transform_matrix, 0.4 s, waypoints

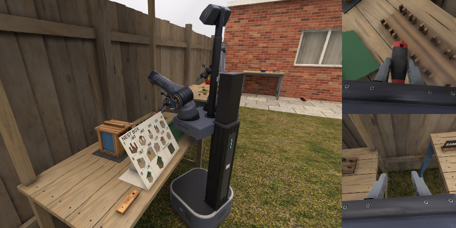R 516 -432 368, 70 33 -64, 43 -90 0, 50. L 467 98 129, 3 64 -76, 93 -29 -21, 32. Base. Camera -713 930 641, 73 -59 -35, -63 -78 0
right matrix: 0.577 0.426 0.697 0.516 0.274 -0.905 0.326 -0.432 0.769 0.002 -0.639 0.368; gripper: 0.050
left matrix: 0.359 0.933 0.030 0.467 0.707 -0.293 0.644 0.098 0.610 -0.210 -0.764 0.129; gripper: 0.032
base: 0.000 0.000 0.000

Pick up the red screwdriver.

right matrix: 0.578 0.426 0.696 0.516 0.274 -0.905 0.326 -0.433 0.769 0.003 -0.639 0.368
left matrix: -0.029 0.998 -0.056 0.425 0.671 0.061 0.739 0.069 0.741 -0.016 -0.672 0.068; gripper: 0.022
